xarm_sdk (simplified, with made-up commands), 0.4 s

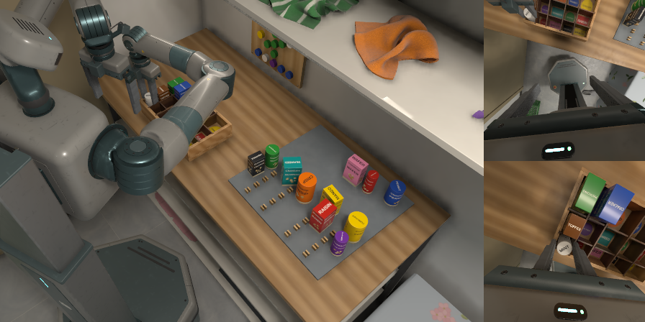R 542 134 85, 0 0 -100, -14 -99 0, 43. L 284 12 339, 0 0 -100, 0 -100 0, 128. Base. Camera -333 -711 1177, 55 28 -79, 46 -89 0
right.set_servo_cartesian([542.1, 133.6, 85.3, 179.8, 0.0, -8.1])
right.set_gripper_position(283)
left.set_servo_cartesian([284.1, 12.2, 338.8, -180.0, 0.1, 0.0])
left.set_gripper_position(850)
base.move(0.0, 0.0, 0.0)

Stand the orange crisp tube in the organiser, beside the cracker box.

right.set_servo_cartesian([541.0, 125.8, 134.1, 179.9, -0.2, -8.0])
left.set_servo_cartesian([283.9, 12.4, 338.9, -180.0, 0.1, 0.0])
base.move(0.1, 0.0, 0.0)
